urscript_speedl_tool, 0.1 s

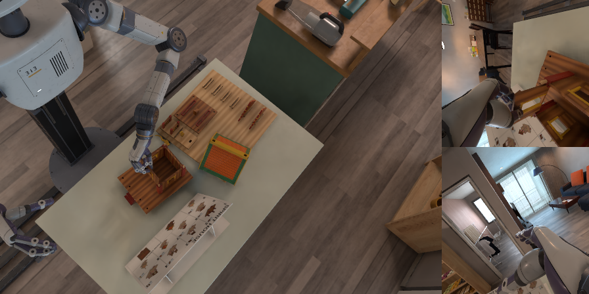R -298 962 160, 94 30 18, 23 -14 -96, 96, tips 15 -12 123, 21 106 124, 4 106 125, -13 107 122, -28 104 102. L -98 1370 448, 51 71 -49, 80 -19 56, 0, tips 17 -41 124, 21 -57 124, 5 -54 121, -10 -40 66, -22 -39 60. Base. Camera 1581, 12 92 37, 99 -13 0

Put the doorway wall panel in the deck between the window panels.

speedl(in_tool([0.000, 0.000, 0.000, 0.00, 0.00, 0.00]), a=5) # right
rq_move(0) # right
set_thumb([0.000, 0.000, 0.000]) # right
set_index([0.000, 0.000, 0.000]) # right
set_middle([0.000, 0.000, 0.000]) # right
set_ring([0.000, 0.000, 0.000]) # right
set_little([0.000, 0.000, 0.000]) # right
speedl(in_tool([0.082, -0.022, 0.084, 0.00, 0.00, 0.00]), a=5) # left
rq_move(255) # left
set_thumb([0.000, 0.000, 0.000]) # left
set_index([0.000, 0.000, 0.000]) # left
set_middle([0.000, 0.000, 0.000]) # left
set_ring([0.000, 0.000, 0.000]) # left
set_little([0.000, 0.000, 0.000]) # left
set_base([0.000, 0.000, 0.00])
